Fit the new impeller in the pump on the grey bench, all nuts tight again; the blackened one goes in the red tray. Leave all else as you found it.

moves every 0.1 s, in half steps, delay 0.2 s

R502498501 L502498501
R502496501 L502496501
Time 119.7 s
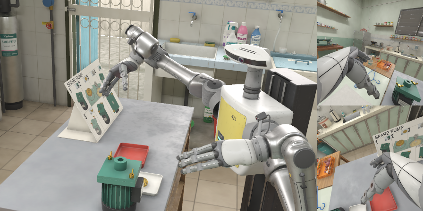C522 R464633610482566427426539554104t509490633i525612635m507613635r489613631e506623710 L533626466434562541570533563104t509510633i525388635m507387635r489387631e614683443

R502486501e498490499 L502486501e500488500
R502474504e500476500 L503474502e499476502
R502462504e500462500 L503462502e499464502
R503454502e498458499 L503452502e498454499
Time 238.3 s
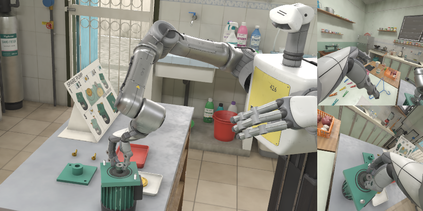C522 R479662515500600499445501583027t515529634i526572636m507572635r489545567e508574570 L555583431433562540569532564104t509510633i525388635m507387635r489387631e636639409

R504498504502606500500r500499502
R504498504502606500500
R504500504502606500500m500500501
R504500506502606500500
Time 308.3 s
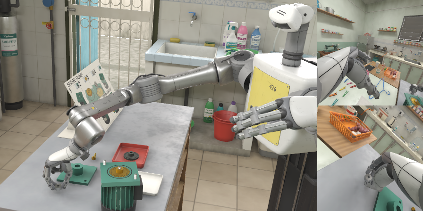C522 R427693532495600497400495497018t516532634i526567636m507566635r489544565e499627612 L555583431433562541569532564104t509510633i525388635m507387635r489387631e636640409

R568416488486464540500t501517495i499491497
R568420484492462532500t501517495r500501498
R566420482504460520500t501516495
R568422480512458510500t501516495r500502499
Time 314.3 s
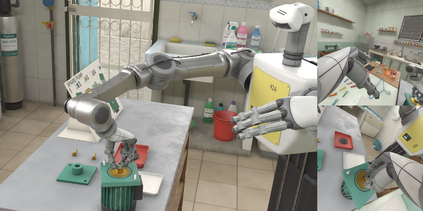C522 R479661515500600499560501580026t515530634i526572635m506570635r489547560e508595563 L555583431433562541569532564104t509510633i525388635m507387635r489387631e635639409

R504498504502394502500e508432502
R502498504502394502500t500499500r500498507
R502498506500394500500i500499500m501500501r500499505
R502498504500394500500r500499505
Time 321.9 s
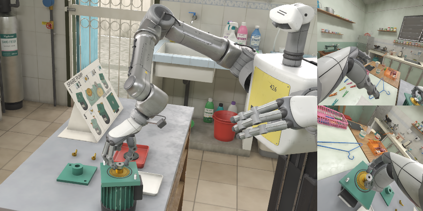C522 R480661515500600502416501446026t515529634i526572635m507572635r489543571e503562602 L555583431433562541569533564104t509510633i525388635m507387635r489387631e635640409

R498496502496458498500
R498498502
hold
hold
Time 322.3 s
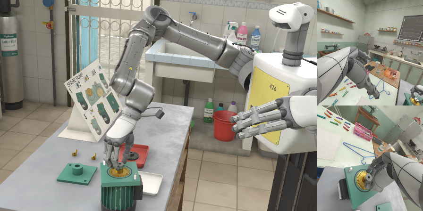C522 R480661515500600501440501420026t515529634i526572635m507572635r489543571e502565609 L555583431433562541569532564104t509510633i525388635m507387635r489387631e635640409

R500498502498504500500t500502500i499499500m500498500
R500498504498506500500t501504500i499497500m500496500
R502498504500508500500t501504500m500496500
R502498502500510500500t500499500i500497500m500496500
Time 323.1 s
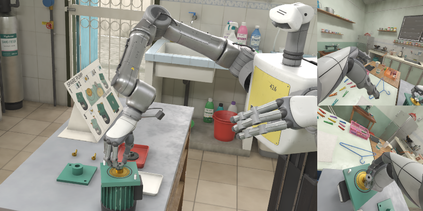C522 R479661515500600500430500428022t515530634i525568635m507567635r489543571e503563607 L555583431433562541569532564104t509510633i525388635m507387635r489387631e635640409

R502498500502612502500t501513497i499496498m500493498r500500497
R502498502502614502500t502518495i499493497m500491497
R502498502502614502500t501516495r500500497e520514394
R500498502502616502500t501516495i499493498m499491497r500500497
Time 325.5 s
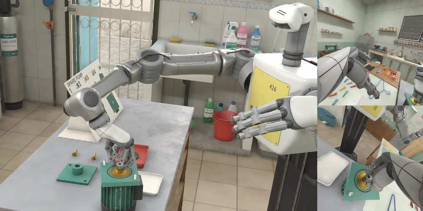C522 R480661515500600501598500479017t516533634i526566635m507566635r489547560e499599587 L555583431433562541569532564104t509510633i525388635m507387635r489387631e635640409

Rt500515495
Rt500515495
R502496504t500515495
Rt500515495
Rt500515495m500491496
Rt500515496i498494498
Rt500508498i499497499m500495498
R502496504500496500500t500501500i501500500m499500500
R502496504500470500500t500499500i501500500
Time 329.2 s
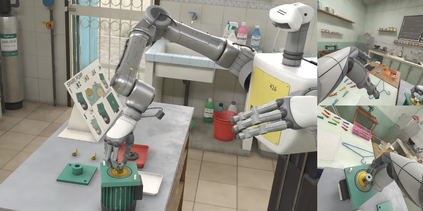C522 R480661515500600500437500422027t515529634i525572635m507572635r489543571e502564609 L555583431433562541569532564104t509510633i525388635m507387635r489387631e635640409

R500498504500502500500t501504500i500497500m500497500
R502498502500506500500t501505500i500496500m500495500
R502498502500508500500t501505500i500496500
R502498502500508500500t500500499i500496500m500495500
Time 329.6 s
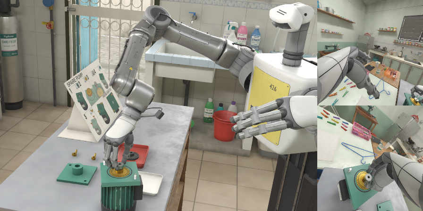C522 R479661515500600500436500423022t515532635i525570635m506569635r489543571e502564608 L555583431433562541569532564104t509510633i525388635m507387635r489387631e635640409

R502500502500510500500t500500499i501500500m500495500
R502500502500514500500t501506498i500498499m500499499
R504500502500540500500t502514497i499496499m500497498r500500498
R504498502500576502500t502520495i499493498m500494497r500500497
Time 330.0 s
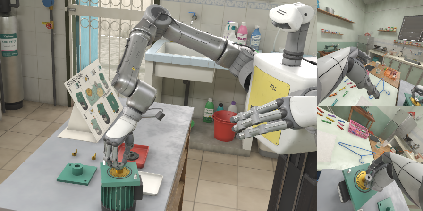C522 R479661515501600500431501428020t515531634i526568635m507566636r489543571e503563607 L555583431433562541569532564104t509510633i525388635m507387635r489387631e635640409

R502496500500600502500t502519495i499492498m500493497r500500497e520482406
R500498498502610502500t501517495i498491497r500500497
R500498500502614502500t501517495r500500497
R500498500502614502500t502518494r500500497
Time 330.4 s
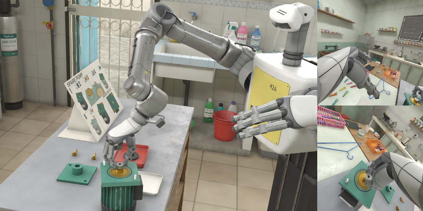C522 R480661516501600500401501485017t516534634i526568635m507566635r489543567e506560591 L555583431433562540569533564104t509510633i525388635m507387635r489387631e635640409

R498498500502614502500t501518494r500501497
R498498502502614500500t501518495i499492498r500501497e516546416
R500498502500614500500t502518495i499493498r500501497
R498498502502614502500t501518495
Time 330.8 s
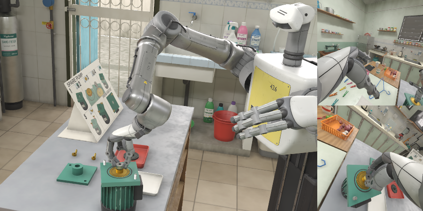C522 R480661515501600500422501563018t516533634i525567635m507566635r489544563e510566573 L555583431433562540569532564104t509510633i525388635m507387635r489387631e635639409

R498498502502614500500t501518494r500501498
R498498502500614500500t501518494
R498498504500614500500t501518494r500502499
R498498504500614500500t501517495i499492497
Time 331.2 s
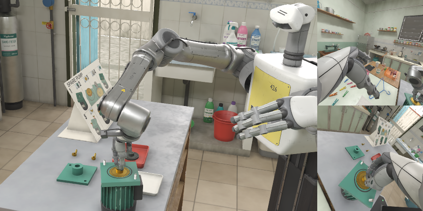C522 R480661515501600500483500599017t516534634i525568635m507566635r489545561e510576565 L555583431433562540569532564104t509510633i525388635m507387635r489387631e635639409

R500498506500612500500t501517495
R500498506500614500500t501517495i499491497
R500498506500614500500t501517495
R500498508500614500500t501516495
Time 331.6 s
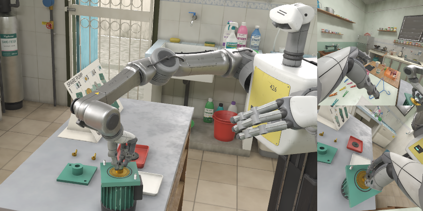C522 R480661515500600500561500579017t516534634i526568635m507567635r489547560e509592562 L555583431433562540569532564104t509510633i525388635m507387635r489387631e635639409

R502498508498614500500t501516495
R502498508498614500500t501517495
R502496508498590498500t501517495e470494592
R502496506498546498500t501517495e484500546
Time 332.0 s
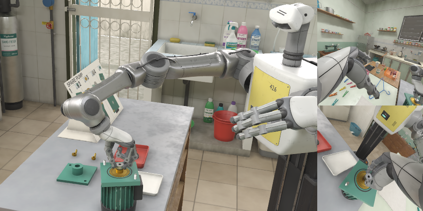C522 R479661515499600501600501499017t516534634i526568635m507567635r489547560e501599580 L555583431433562541569532564104t509510633i525388635m507387635r489387631e635639409

R504496504498514498500t501517495
Rt501517495
Rt501517495
R504498506498498500500t500509498i499496499m500497499
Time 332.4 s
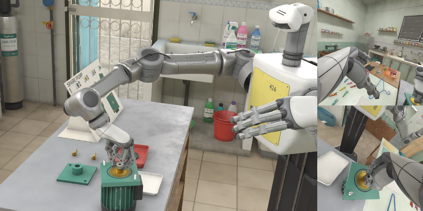C522 R479661515500600501598500479017t516534634i526568635m507566635r489547560e499598586 L555583431433562541569532564104t509510633i525388635m507387635r489387631e635640409

R504498506498494500500t500501500i500501500m500501500
R502498506500470500500t500499500
R502498504500432500500i500501500
R502498502500406500500i500501500m500500499
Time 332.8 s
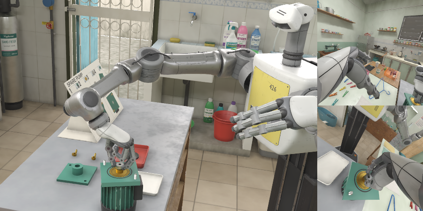C522 R479661515500600500599500488020t516532635i526569635m507569635r489547560e500598584 L555583432433562540569533564104t509510633i525388635m507387635r489387631e635640409

R504498502500394500500t500499500i500502500
R504498502502394502500t500497500i500503500m500503500
R504496504502394502500
R502496506502394502500i500501500r500499501
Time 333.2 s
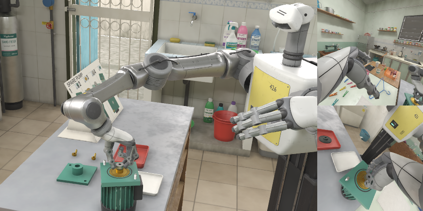C522 R479662515500600499583500556023t515531635i526571635m507570635r489547560e507598566 L555583431433562541569532564104t509510633i525388635m507387635r489387631e635639409

R502496506502392502500i500499500r500498505
R502496504502392502500i500499500r500497507e514432490
R502496502502394500500i499500500r500498507
R502496504500394500500r500499506
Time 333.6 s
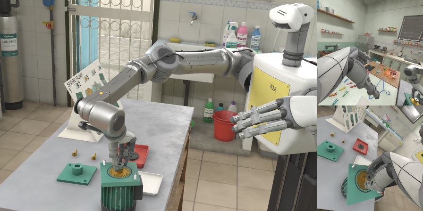C522 R479662515500600500520500598026t515529635i526571635m507572635r489545565e510586563 L555583431433562541569532564104t509510633i525388635m507387635r489387631e635639409

R502496504500394500500
R502496504500396500500
R502496502500396502500r500500501
R502496502498396500500
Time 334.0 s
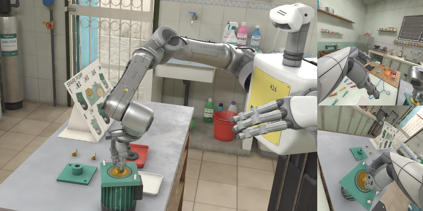C522 R479662515501600500453500588026t515529635i525572635m507572635r489543571e510575566 L555583431433562541569532564104t509510633i525388635m507387635r489387631e635639409

R502496502498396500500e492454558
R502498504500396500500
R502496504498396500500
R502498504498398500500
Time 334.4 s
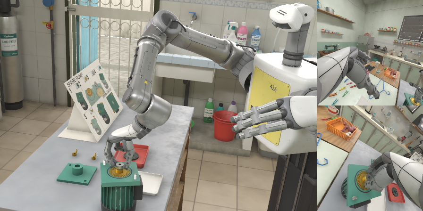C522 R479661515500600501402500521027t515529635i525572635m507572635r489543571e508561581 L555583431433562541569533564104t509510633i525388635m507387635r489387631e635639409

R502498504498396500500
R500498504498402498500e482510586
R500498504498410498500
R500498504496422498500e486524560
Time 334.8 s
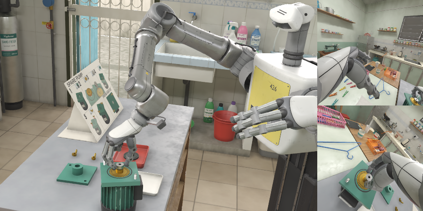C522 R480661515500600502414501449027t515529635i525572635m507572635r489543571e505560599 L555583432433562541569533564104t509510633i525388635m507387635r489387631e635640409

R498498502496450498500
hold
hold
hold
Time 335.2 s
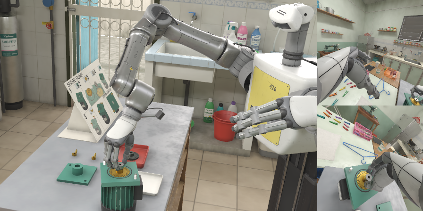C522 R480661515500600501440501420027t515529635i525572635m507572635r489543571e503563607 L555583432433562541569532564104t509510633i525388635m507387635r489387631e635640409

R502498504498500500500
hold
R500498504500502500500t501504499i500498500m500498500
R502498502500504500500t501506499i500496500m500496500
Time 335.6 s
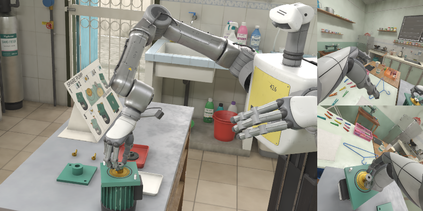C522 R480661515500600500440500420027t515529635i525572635m507572635r489543571e503563608 L555583431433562541569532564104t509510633i525388635m507387635r489387631e635640409

R502498502500508500500t501505500m500496500
R502498502500510500500t500499500i500496500m500496500
R502498502500510500500i500501500m500495500
R502500502500512500500t500503499i500499500m500499500
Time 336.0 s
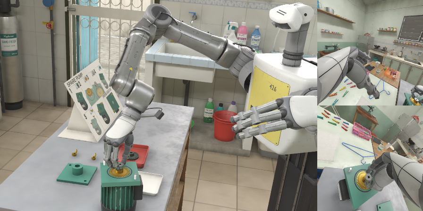C522 R479661515500600500436500423021t515531635i526569635m507568635r489543571e503562607 L555583431433562541569532564104t509510633i525388635m507387635r489387631e635640409

R504500504500532500500t501511498i500497499m500498499r500500499
R504500504500568500500t502517496i499494498m500495497r500500497e510486444
R502498500500598502500t502518495i499492498m500493497
R502498498502610502500t501516495m500493497r500500497
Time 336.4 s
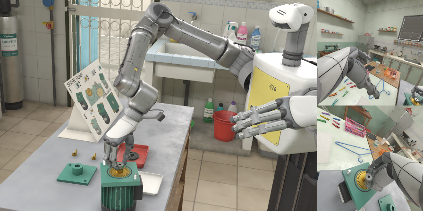C522 R479661516501600500418501443018t516534634i526569635m507567635r489544570e505560601 L555583432433562540569533564104t509510633i525388635m507387635r489387631e635640409

R500498498502614502500t501516495i499491497r500500497
R500498500502616502500t501517495r500500497e522518398
R500498500502616502500t502517495i498493498r500500497
R500498500502614502500t502518495r500501497
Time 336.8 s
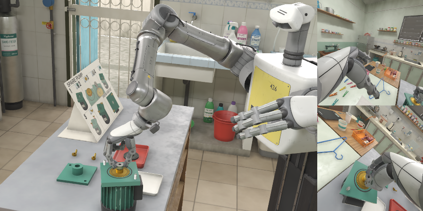C522 R480662516501600499402501520017t516533634i526567635m507565635r489544566e508561582 L555583431433562540569532564104t509510633i525388635m507387635r489387631e635640409

R498498500502614500500t502518495r500501497
R498498502500614500500t502518495r500501497
R498498502500614500500t502518495
R498498502500614500500t502518495r500501499
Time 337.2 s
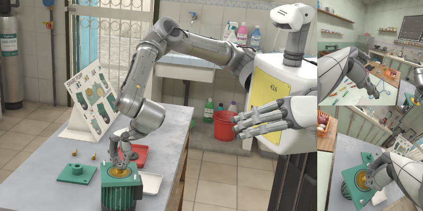C522 R480661515500600500449500586017t516533634i525568635m507566635r489545562e510572568 L555583431433562540569532564104t509510633i525388635m507387635r489387631e635639409

R498498504500614500500t502518494r499502499
R498498504500616500500t501517494
R498498504500614500500t501517494i499492497
R498498506500614500500t501517495
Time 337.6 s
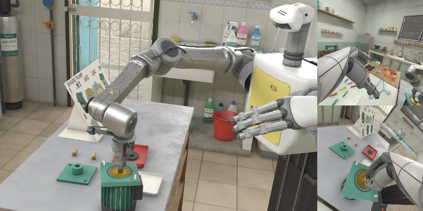C522 R480661515500600500529500596017t516534634i525568635m507566635r489547560e510587562 L555583431433562540569532564104t509510633i525388635m507387635r489387631e635639409

R500498508500614500500t501516495i499491497
R500498508500614500500t501516495
R500498508498616500500t501516495
R500498508498616500500t501516495e456498604
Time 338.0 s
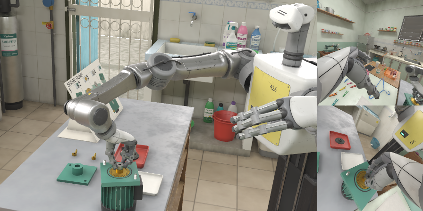C522 R480662515499600501590500544017t516534634i526568635m507566635r488547560e506599567 L555583431433562541569532564104t509510633i525388635m507387635r489387631e635639409

R502496508498598498500t501516495e464492600
R502496508498556498500t501516495
Rt501517495
Rt501517495
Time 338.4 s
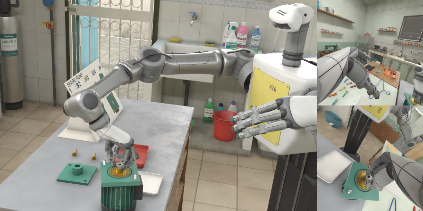C522 R479662515500600501598501480017t516534634i526568635m507566635r488547560e499597586 L554583432433562541569533564104t509510633i525388635m507387635r489387631e635640409

Rt501517495
R504496506498498500500t501510497i499495499m500496498
R504498506498494500500t500502500i500499500m500499500
R502498506498478500500t500499500i500501500m500501500
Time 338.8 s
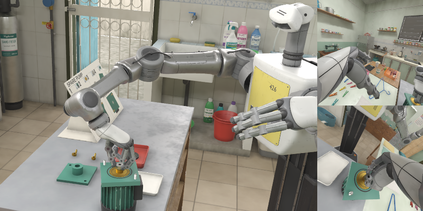C522 R479662515500600501598500479018t516533634i526568635m507566635r488547560e499597586 L555583431433562541569532564104t509510633i525388635m507387635r489387631e635640409

R502498506500440500500
R502498504500408500500i500501500m500501500
R502498502502396500500t500499500i500501500
R504498502502394502500t500498500i500503500m500502500
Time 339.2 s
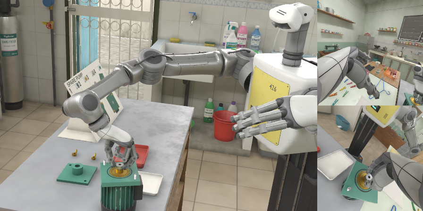C522 R479662515500600499598500517021t515531634i526569635m507569635r488547560e503599575 L555583432433562540569533564104t509510633i525388635m507387635r489387631e635639409

R504498504502394502500i500501500m500502499
R502496506502394502500
R502496504502394502500m500502500r500499503
R502496502500394502500i500501500r501497506
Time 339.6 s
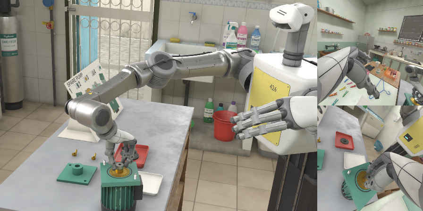C522 R479662515500600499559500581025t515530634i526571635m507571635r488547560e509593563 L555583431433562541569532564104t509510633i525388635m507387635r489387631e635639409

R502496502500392500500r501497507
R502496504502394500500r500499506e510428510
R502496504502394502500r500500505
R502496504500396502500r500500503
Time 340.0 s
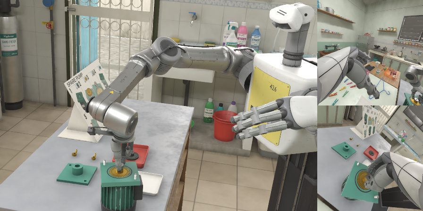C522 R479662515501600500495500600026t515530634i526572635m507572635r489544567e510583563 L555583431433562541569532564104t509510633i525388635m507387635r489387631e635639409

R504496502500396500500
R504498504500396500500
R502496502498396500500
R502496502498396498500
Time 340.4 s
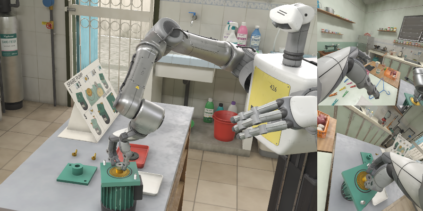C522 R479662515500600501420499560027t515529634i526572635m507572635r489544571e510566573 L555583431433562541569532564104t509510633i525388635m507387635r489387631e635639409

R502496502498396500500e486472576
R502498504498396500500
R502498504498396500500
R502498504498400498500
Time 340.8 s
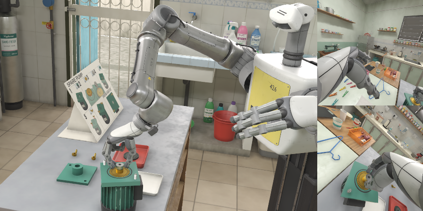C522 R480662515500600501401500488027t515529634i526572635m507572635r489544571e507559589 L555583431433562541569532564104t509510633i525388635m507387635r489387631e635640409

R500498504498410498500e484514576
R500498504498420498500e488516558
R498498502496442498500r500500501
R496498502496474498500
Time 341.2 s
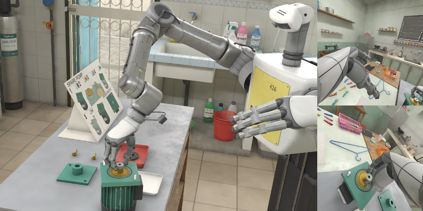C522 R480662515500600502431501428027t515529634i526572635m507572635r489544571e504561604 L555583432433562541569533564104t509510633i525388635m507387635r489387631e635640409

hold
hold
R502498502498502500500
hold
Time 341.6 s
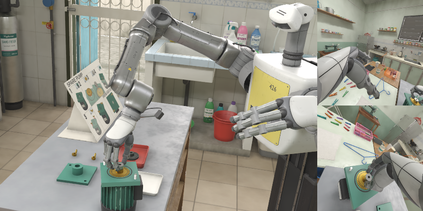C522 R480662515500600501440501420027t515529634i526572635m507572635r489544572e503563608 L555583431433562541569532564104t509510633i525388635m507387635r489387631e635640409

Rt500502500i500499500m500498500
R500498504500504500500t501505500i500496500m500495500
R500498502500506500500t501505500i500496500
R502498502500508500500t500501500i500495500m500495500
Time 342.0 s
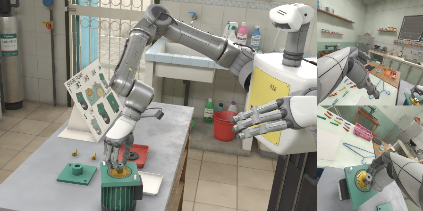C522 R479661515500600500439500421023t515531634i526570635m507570635r489544572e503562607 L555583431433562541569532564104t509510633i525388635m507387635r489387631e635640409

R502498502500510500500i500495500m500495500
R502498502500512500500t500502499i499500500m500499500e504490482
R504500502500524500500t501510498i499498499m500498499r500500499e504492478
R504500504500558500500t502516496i499495498m500495497r500500497e502502464
